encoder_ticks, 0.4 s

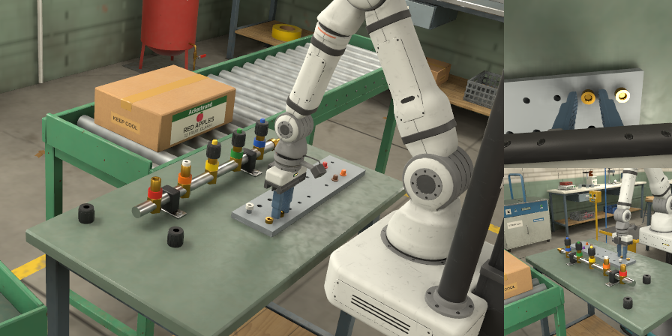R joints -2 28 138 -1 14 0, 408 11 30, 0 0 -100, -6 100 0, 29. Torso joints 520. Base. Camera -378 1245 866, 52 -73 -45, -77 -63 12
2025,2372,3615,2037,2207,2044,29,520,0,0,2048

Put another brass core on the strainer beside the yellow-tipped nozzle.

2025,2373,3615,2036,2206,2045,12,520,0,0,2048
